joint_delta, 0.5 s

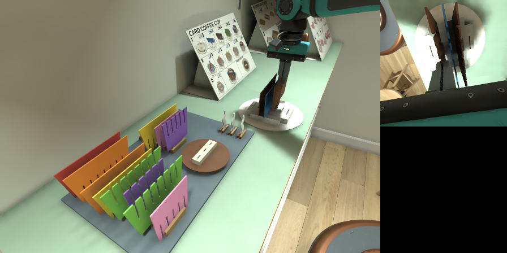R joints 40 -5 107 0 78 63, 471 -347 141, 0 0 -100, 98 -22 0, 2. Camera 502 420 462, 31 -76 -57, -94 -34 -5

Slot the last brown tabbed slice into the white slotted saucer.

R500505527500467500498
